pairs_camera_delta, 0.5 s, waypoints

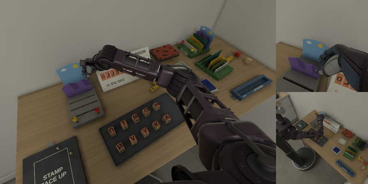R -233 -74 599, -48 67 57, -43 -74 51, 13, tips 13 27 104, 20 52 106, 5 52 105, -8 34 56, -18 33 50. Base. Camera 552, 0 -61 -79

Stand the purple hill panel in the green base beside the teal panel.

position x=-13 y=+19 z=+19 rotation rx=+0.1 ry=-0.3 rz=-0.3 grip=-1 thumb thumb_x=+0 thumb_y=+0 thumb_z=+0 index index_x=+0 index_y=-1 index_z=+0 middle middle_x=+0 middle_y=+0 middle_z=+0 ring ring_x=+0 ring_y=+0 ring_z=-1 little little_x=+0 little_y=+0 little_z=+0 | base forward=+0 left=+0 turn_left=+0.0
